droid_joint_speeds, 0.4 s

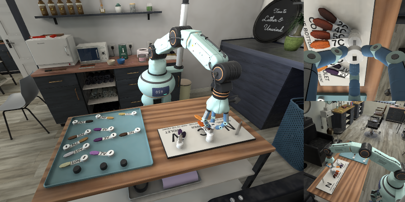R joints -7 56 48 -1 71 37, 667 86 117, 0 0 -100, 87 -49 0, 24, tips 0 -20 146, 18 10 146, -16 10 146. Torso joints 309. Base. Camera 1097 -277 567, -83 16 -53, 21 98 -3

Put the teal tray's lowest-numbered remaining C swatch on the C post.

[0.00, 0.03, 0.03, 0.00, -0.06, 0.00, 0.93, 0.000, 0.000, 0.000, 0.001, -0.003, 0.001, -0.001, 0.002, 0.003, 0.000, 0.000, 0.000, 0.000]
